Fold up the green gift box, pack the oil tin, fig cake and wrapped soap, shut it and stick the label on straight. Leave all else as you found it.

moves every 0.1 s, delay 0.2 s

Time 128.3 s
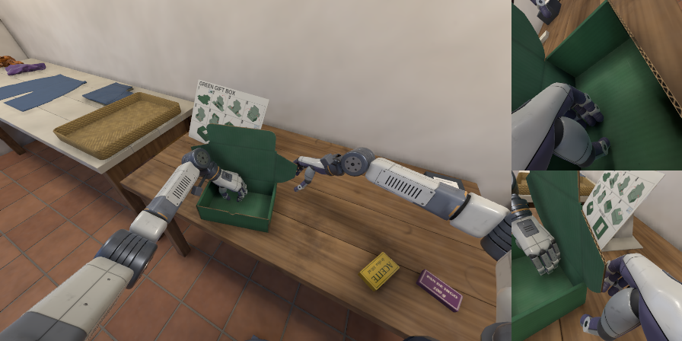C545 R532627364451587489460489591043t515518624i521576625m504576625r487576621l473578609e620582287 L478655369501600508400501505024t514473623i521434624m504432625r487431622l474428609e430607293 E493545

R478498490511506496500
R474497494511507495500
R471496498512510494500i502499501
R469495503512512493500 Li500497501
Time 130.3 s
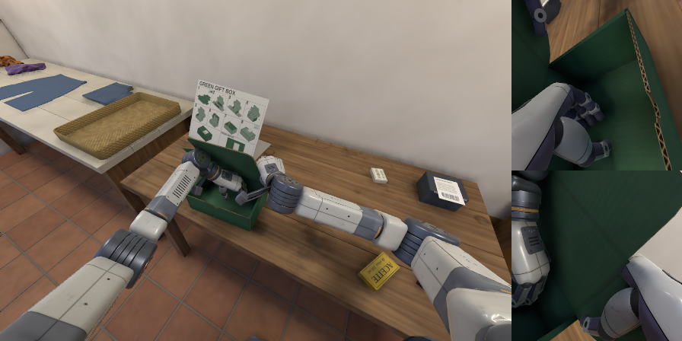C545 R507621363505589546473457586043t515517624i521576626m504576625r487576621l473578609e591604299 L478654369501600508400500505029t514476625i521432625m504431625r487431622l473428609e430607293 E493545

hold
hold
Lt503499500
hold
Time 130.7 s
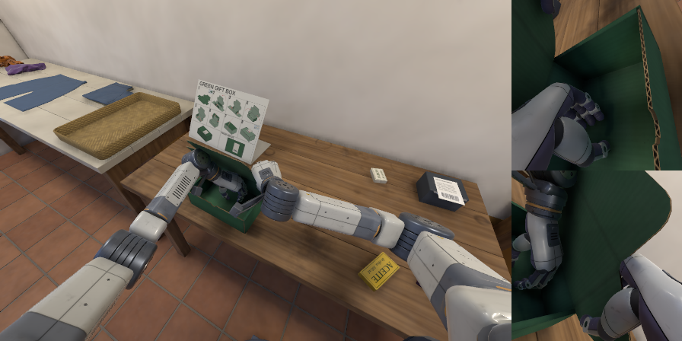C545 R506620358511589545466461586043t515517624i521576626m504576625r487576621l473578609e590603300 L478655369501600508400500505029t512476624i521432625m504431625r487431622l473428609e430607293 E493545

R504502500 L499506500498499499500
R514502500 L499510499
R524503500 L499512498497499500500
R530505500 L499513497
R533506499
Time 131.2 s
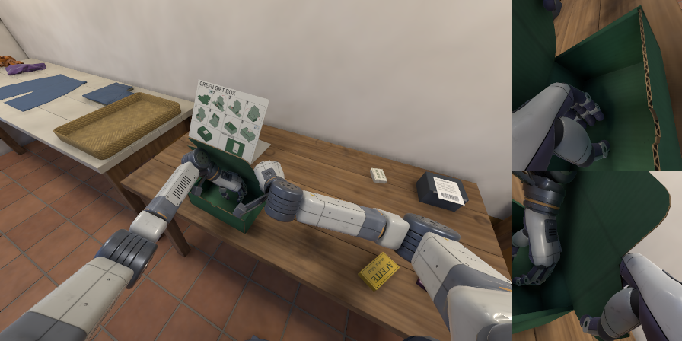C545 R511620357512589545466461586043t515517624i521576626m504576625r487576621l473578609e594603298 L478655369501600508400501504029t512476624i521432625m504431625r487431622l473428609e430607293 E493545

R537507496e536487480
R538506494i500501500e538484478 Lt503498500
R538507493e537482476
R530505495 Lt503497500
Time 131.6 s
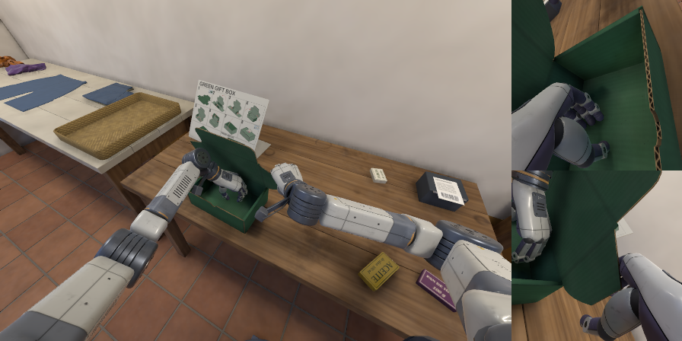C545 R523622356512588545466461586043t515517624i521576626m504576625r487576621l473578609e604600293 L478655369501600507400500504029t512476624i521433625m504431625r487431622l473428609e430607293 E493545

R515503498
Lt504495500i500500501m500501500
R499501502
Lt504496500
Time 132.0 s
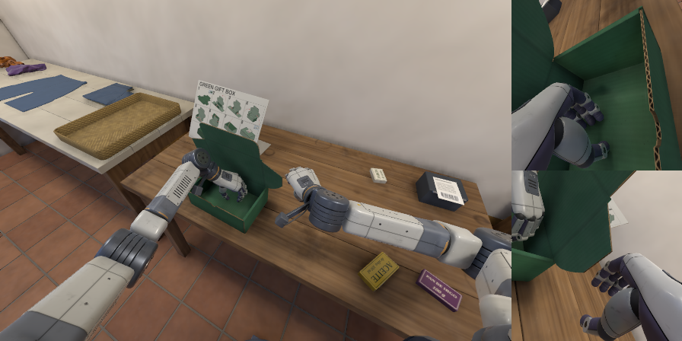C545 R532623353512588545466461585044t515517624i521577626m504576625r487576621l473578609e615594285 L478655369501600507400501504029t511476624i521433625m504431625r487431622l473428609e430607294 E493545

Ri500499500 Li500499500
Lt504497500m500499500
R500500502
R501499501 Lt504498500
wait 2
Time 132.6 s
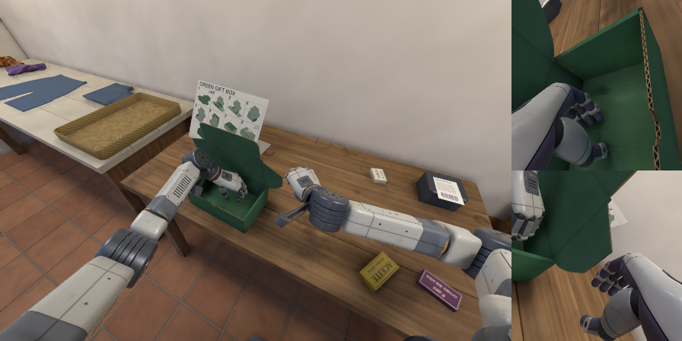C545 R532623353512588545466461586043t515517624i521576626m504576625r487576621l473578609e615594285 L478655369501600507400501504029t511476624i521433625m504431625r487431622l473428609e430607293 E493545

hold
R495504488501495499500 L499505499t504497500
R490507474502489497500 L499498499t504496500m500501500
R484509466503485495500 L499497499
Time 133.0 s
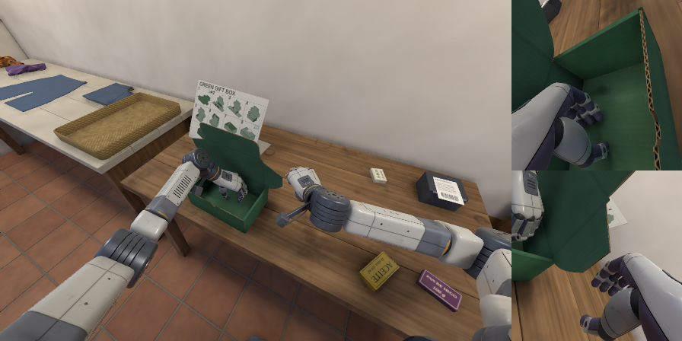C545 R533622353512588545466461586043t515517624i521576626m504576625r487576621l473578609e615594285 L478655369501600507400501504029t511476624i520433625m504431625r487431622l473428609e430607293 E493545

R479507468504483494500t500501500i500499500r500499500l500499500
R473505476504483493500m500499500 L500498500t500502500i500499500m500499500
R469504486504484492500m501500500 Lt500503500
R478503496502489494500t500501500m500499500
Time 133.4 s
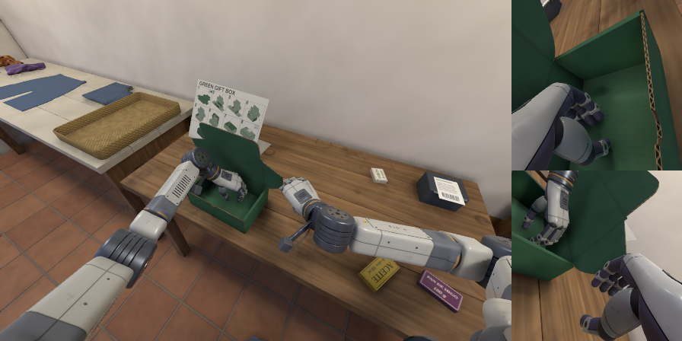C545 R527625342509586550449461576043t515517624i521576626m504576625r487576621l473578609e617595281 L478654368501600506400501504026t515473624i521432625m504432625r487431622l473428609e430607293 E493545

R490502500m500499500
hold
hold
R488503506500496495500t500501500i500499500r500499500
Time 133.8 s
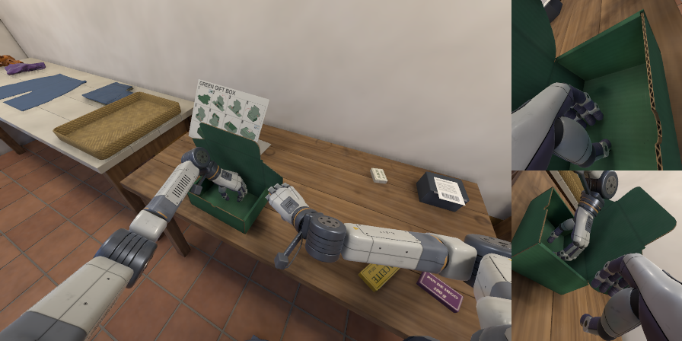C545 R518626338508584554435463566041t515519624i521575626m504575625r487576621l473578609e614597283 L478654368501600506400501504029t515476624i521431625m504431625r487431622l473428609e430607292 E493545

R475506514500492490500 L500500500501500500500
R467507518500490488500 L500500501
R468509519499490488500t500501500i500499500l500499500 L500500501501500501500
R474514521497491487500m500499500 L502500500
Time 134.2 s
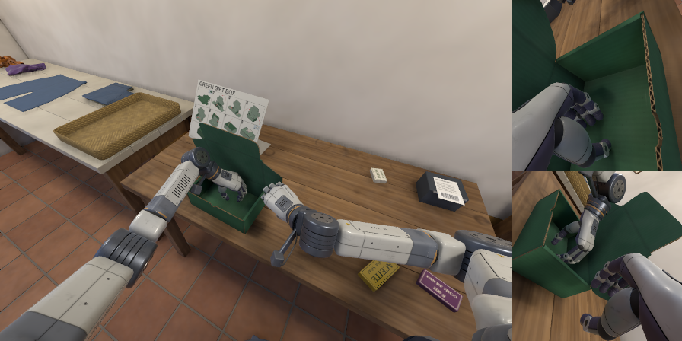C545 R514627341510583555429467563040t515519624i521574626m504575625r487575621l473578609e609598288 L478654368501600506400501504030t515476624i521431625m504431625r487431622l473428609e430607293 E493545

R481520524494493486500m501500500r500499500
R489527524491495485500m500499500
R495531521490496486500i500499500r500497500l500497500e480492519
R500530514495498490500t500505499i500497499m500499500e488497510
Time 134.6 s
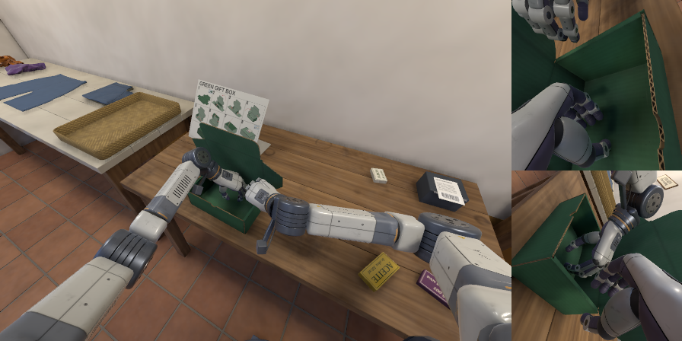C545 R504632349519583553418484554039t515520624i521573626m504574625r487575621l473577609e597599299 L479654368500600507400500504030t515476624i521431625m504431625r487431622l473428609e430607293 E493545

R503526509501499494500t500504500i500495500m500496500r500496500l500495500
R504524505504500497500t500504500m500496500r500497500
R504522505505500497500t500503500i500496500m500495500r500495500l500494500
R502517503505500498500t500503500i500495500m500495500r500495500
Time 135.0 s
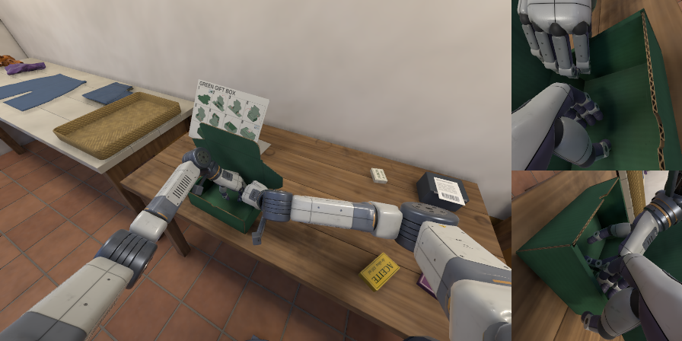C545 R504644355529583548415500552033t515523624i521570625m504573625r487571621l473573609e591598303 L479654368500600507400500504030t515476624i521431625m504431625r487431622l473428609e430607292 E493545

R500510501505500498500t500503500i500495500m500496500r500495500l500495500 L499500500
Rt500503500i500496500m500495500r500495500l500496500
R500501499501500499500t500503500i500495500m500495500r500495500l500496500
Rt499504500i500495500m500495500r500495500l500496500
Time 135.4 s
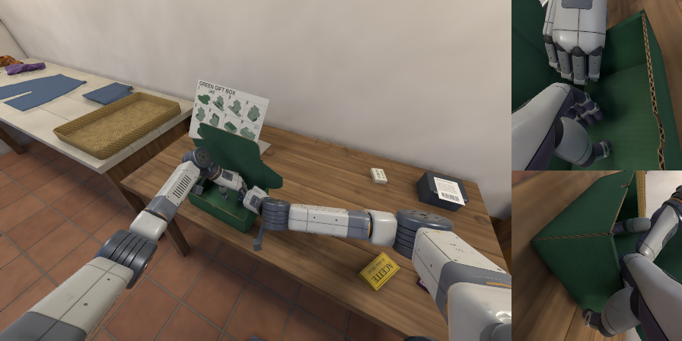C545 R505650357532579553415500552024t515526624i521565625m504566625r487565621l473567609e590601301 L479654368500600507400500504030t515476624i521431625m504431625r487431622l473428609e430607292 E493545

Rt499504500i500495500m500495500r500495500l500496500
Rt500504500i500495500m500495500r500495500l500496500
Rt500504500i500494500m500495500r500495500l500496500
Rt500504500i500494500m500495500r500495500l500496500
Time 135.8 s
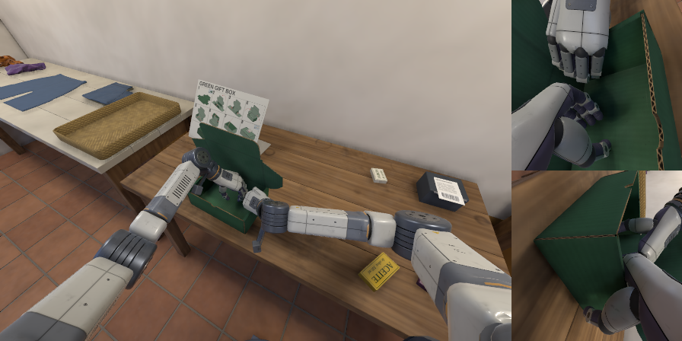C545 R505651357533578554415500552014t515530624i521559626m504560625r487559622l473562609e590602301 L478654368500600507400500504030t515476624i521431625m504431625r487431622l473428609e430607292 E493545

R500499499t500502500i500498500m500495500r500495500l500496500 L500500499
Rt500499500i500500499m500495500r500500499l500496500
Rt501506498i500496498m500499499r500498499l500493500
Rt501515495i500492497m500499498
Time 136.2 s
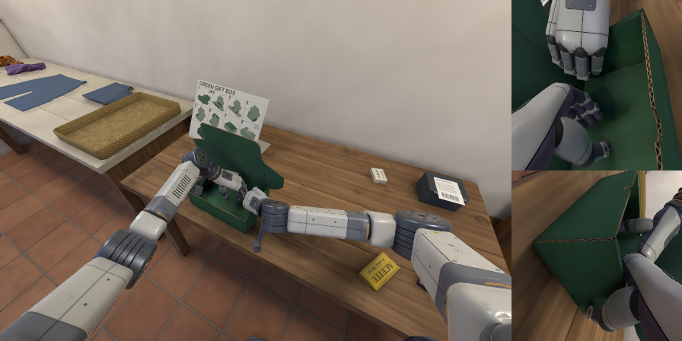C545 R504650356533578554415500552007t515532625i521554626m504554626r487554622l473557609e590602301 L479654368500600507400500504030t515476624i521431625m504431625r487431622l473428609e430607292 E493545

Rt502522493i499489497m500497498r501498499
Rt502522492i499489496m500496498r501498499l501499500
R504500500500498500500t501521493l501499500
R510500500500495500500i499488495
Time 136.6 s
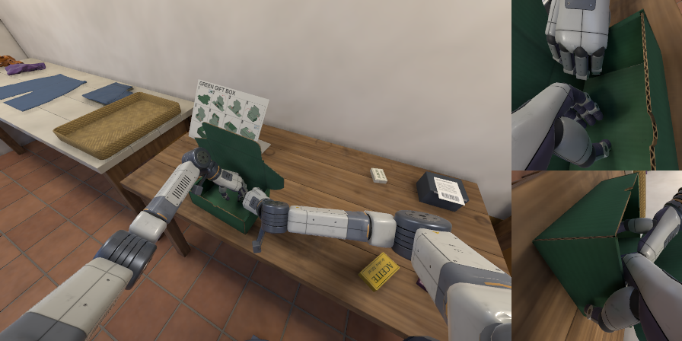C545 R505650356533578554415500552005t515533624i521553625m504554625r487553621l472552609e590602301 L478654368500600507400500504030t515476624i521431625m504431625r487431622l473428609e430607292 E493545

R515500502500492500500t501520493
R515500504500490500500l501498499
R513501506500490500500
R511500506500490500500
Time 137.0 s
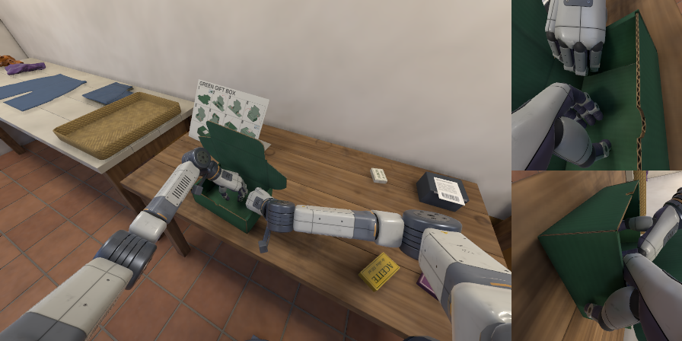C545 R508650357530578555412500547004t516534624i521554626m504554625r488553621l473552610e595599300 L479654368500600507400500504030t515476624i521431625m504431625r487431622l473428609e430607292 E493545

R510500507500490500500
R511501507500490500500
R510501507500490501500t500519493i499486494
R510500506500490500500
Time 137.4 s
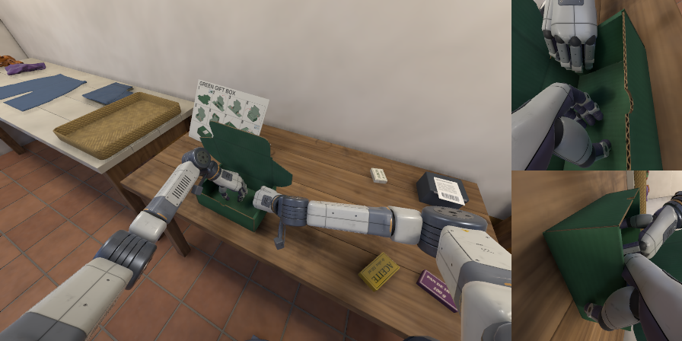C545 R512650359522578559406500534004t516535624i520554626m504554625r488553621l473551609e601594299 L479654368500600507400500504030t515476624i521431625m504431625r487431622l473428609e430607292 E493545

R510501507500490500500 L499500499499501500500
R509500507500490500500 L497501497497502500500
R507500506501493501500 L496505496497502500500
R504500503501496500500 L497512497
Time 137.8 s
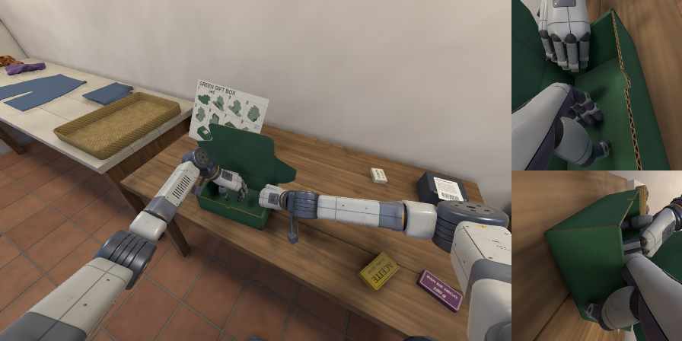C545 R515650362514578561402500521004t516535624i519554626m504554625r488552621l473551609e606589299 L478654367500600507400500504030t515476624i521431625m504431625r487431622l473428609e430607292 E493545

R501500501500498500500t500510497i500493497m500498499r500499500l499500500 L499514499499500500500
R500499500499500500500t500499500i500499500m500499500r500499500l500499500
R500499501499500501500t500498500i500502500m500502500r500502500l500502500 Li500499501
R500498501499500501500t500496500i500504500m500504500r500505500l500503500 Lt500499501
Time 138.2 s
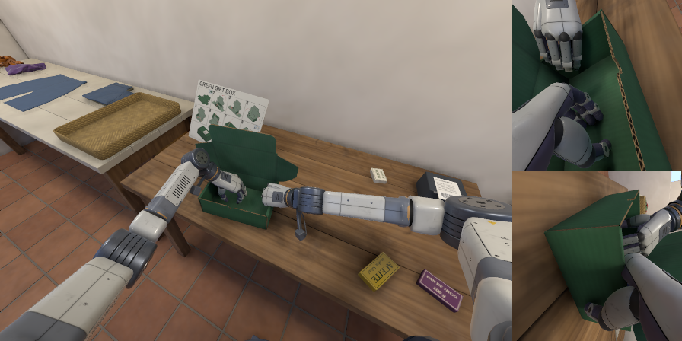C545 R517650364509578562401500514004t516535624i519555626m503554625r488553621l473551609e607586300 L478655367501600504400500506030t515476624i521431625m504431625r487431622l473428609e430607293 E493545

R500498501498500500500t500499500i500501500m500502500r500502500l500502500
R500499501498500500500t500498500i500502500m500503500r500503500l500503500
R499496501498500500500t500490500i500512499m500512500r500513500l500516500 Li501498501
R500491499496500501500t500492500i501512499m500513500l500515500
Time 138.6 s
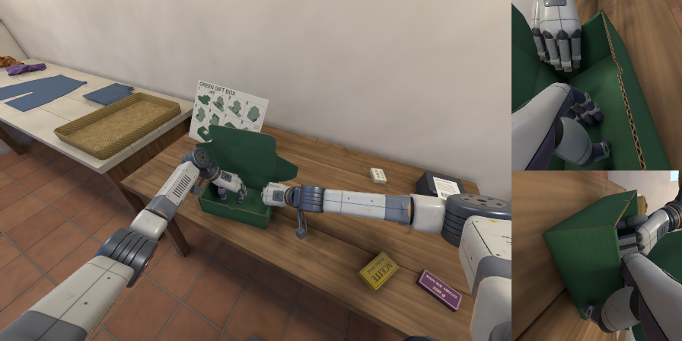C545 R517649364509579561401500515011t516531624i519559626m503557625r488556621l472554609e607584301 L478655367500600504400500506030t515476624i521432625m504431625r487431622l473428609e430606294 E493545

R499484497495500501500r500511500e503482506 Lt500499500i501498501
R499481496494500501500t500496500i501506500m501506500r500507500l500510500 Li500497501
R499476493492501503500t500496500i501504500m501504500r500506500l500508500
R502473487490503507500 Lt500498500
